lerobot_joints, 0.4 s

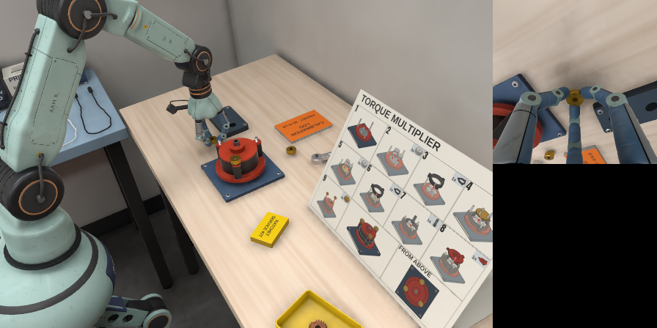R joints -20 22 106 -5 42 -11, 430 161 31, 1 0 -100, 82 57 1, 21, tips 0 -18 146, 15 10 146, -17 9 146. Torso joints 228. Base. Camera 122 -908 791, 27 74 -62, 89 -44 -14
{"j1.pos": -20.0, "j2.pos": 22.2, "j3.pos": 105.9, "j4.pos": -5.4, "j5.pos": 42.5, "j6.pos": -11.4, "grip.pos": 15, "thumb_x.pos": 0.0, "thumb_y.pos": -17.9, "thumb_z.pos": 145.8, "index_x.pos": 15.4, "index_y.pos": 9.6, "index_z.pos": 146.4, "middle_x.pos": -16.7, "middle_y.pos": 9.1, "middle_z.pos": 146.2, "t1.pos": 227.7, "forward.pos": 0.0, "left.pos": 0.0, "turn_left.pos": 0.0}

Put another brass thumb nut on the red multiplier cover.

{"j1.pos": -18.1, "j2.pos": 14.4, "j3.pos": 104.2, "j4.pos": -4.4, "j5.pos": 51.9, "j6.pos": -61.8, "grip.pos": 4, "thumb_x.pos": 0.0, "thumb_y.pos": 4.1, "thumb_z.pos": 133.5, "index_x.pos": -12.7, "index_y.pos": -7.5, "index_z.pos": 126.7, "middle_x.pos": 11.8, "middle_y.pos": -6.5, "middle_z.pos": 126.6, "t1.pos": 227.7, "forward.pos": 0.0, "left.pos": 0.0, "turn_left.pos": 0.0}
